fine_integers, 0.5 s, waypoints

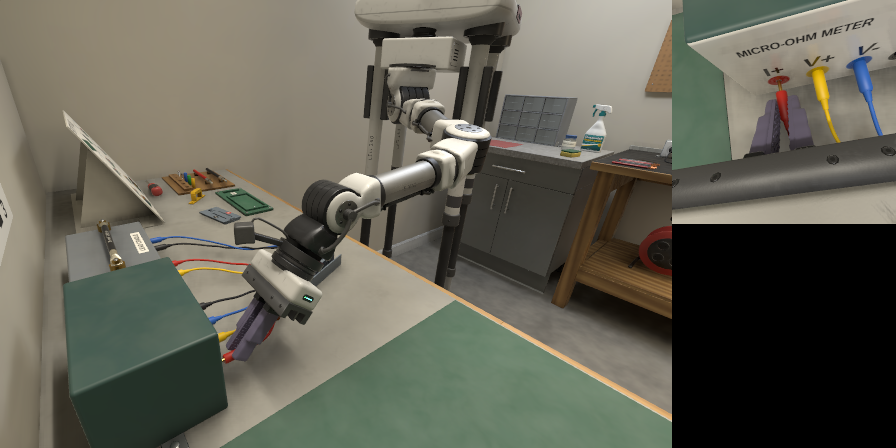R 1002 65 45, 62 -24 -75, -36 -93 0, 11. Base. Camera 1231 335 372, -80 -45 -40, -51 86 3
100217,6500,4501,27765,-5107,10487,1051,0,0,0

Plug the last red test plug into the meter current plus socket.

102326,5695,4387,27662,-5138,10833,0,17,-28,-1
